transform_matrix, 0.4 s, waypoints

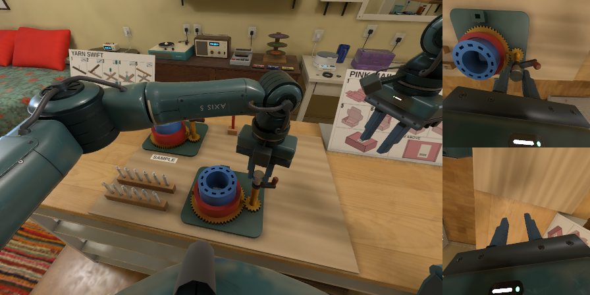R 384 -375 243, -1 -1 -100, 98 17 -1, 34. L 382 -125 158, -1 2 -100, -48 -88 -1, 26. Base. Head -6 43. Camera 112 -8 510, 73 -7 -68, -10 -100 0
right matrix: -0.173 0.985 -0.007 0.384 0.985 0.173 -0.011 -0.375 -0.009 -0.009 -1.000 0.243; gripper: 0.034
left matrix: 0.877 -0.480 -0.013 0.382 -0.480 -0.877 0.018 -0.125 -0.020 -0.009 -1.000 0.158; gripper: 0.026
base: 0.000 0.000 0.000
head: -0.099 0.749

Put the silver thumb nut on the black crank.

right matrix: -0.177 0.984 -0.008 0.384 0.984 0.177 -0.002 -0.375 0.000 -0.008 -1.000 0.243
left matrix: 0.887 0.462 -0.026 0.382 0.462 -0.887 0.003 -0.125 -0.022 -0.015 -1.000 0.157; gripper: 0.041
head: -0.097 0.750
